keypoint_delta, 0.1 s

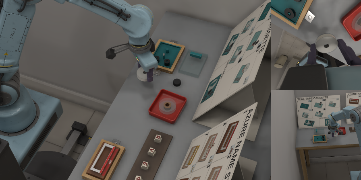R -40 1074 947, 1 100 0, 44 0 -90, 53. Camera 1146, -4 78 62, 100 6 0

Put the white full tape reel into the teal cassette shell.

R523499543505500492496500509
